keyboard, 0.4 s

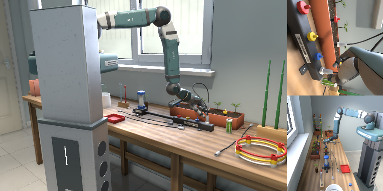R 323 372 1144, 57 75 -34, 59 -9 80, 14, tips 15 26 124, 15 68 125, 6 43 74. Base. Camera 459, -1 22 98, 100 2 0

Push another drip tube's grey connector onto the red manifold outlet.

> a66 r7 w12 q3 j2
